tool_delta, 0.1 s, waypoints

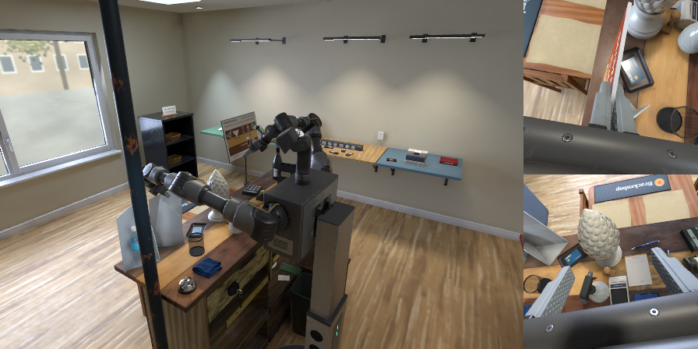R -72 549 1651, -64 69 32, 45 0 89, 96. L -507 721 1458, 25 78 57, 83 12 -54, 3. Base. Camera 1001, 0 38 92, 100 0 0

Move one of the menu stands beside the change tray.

R500500501 L499500501500501499497 B500500500
